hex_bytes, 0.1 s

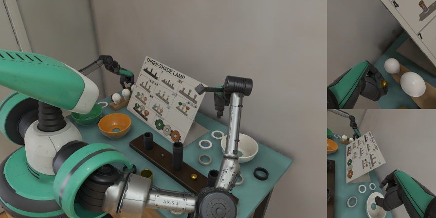R 185 551 778, 0 99 14, 0 -14 99, 15, tips 15 26 124, 16 68 126, 7 44 74, -10 40 66, -21 39 59. L -214 780 1341, 0 100 0, -87 0 -50, 8, tips 15 -29 124, 16 -59 126, 6 -44 68, -10 -40 59, -21 -40 54. Base. Camera 823, -1 57 82, 100 1 0

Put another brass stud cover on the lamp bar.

800800800800800800D8180080080080080080080080080080080080080080080082E8066F5800800800FFF800800800800800800800800800800800800800800800800800800
